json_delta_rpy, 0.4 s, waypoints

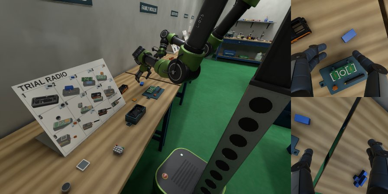R 612 -186 138, 38 12 -92, 75 -62 23, 126, tips 0 -75 146, 12 74 147, -12 74 147. L 553 22 80, 32 -11 -94, -17 -98 6, 61, tips 0 40 146, 12 -39 147, -12 -39 147. Base. Camera -66 687 478, 56 -64 -52, -73 -68 6

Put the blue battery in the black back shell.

{"right": {"position": {"x": -0.1, "y": -0.1, "z": 0.0}, "index": {"index_x": 0.0, "index_y": -0.1, "index_z": 0.0}}, "left": {"position": {"x": 27.2, "y": -27.5, "z": -12.8}, "rotation": {"roll": 1.7, "pitch": 14.3, "yaw": 28.9}, "thumb": {"thumb_x": 0.0, "thumb_y": 0.3, "thumb_z": 0.0}, "index": {"index_x": 0.0, "index_y": -0.1, "index_z": 0.0}, "middle": {"middle_x": 0.0, "middle_y": -0.1, "middle_z": 0.0}}, "base": {"forward": 0.2, "left": -0.2, "turn_left": 0.0}}
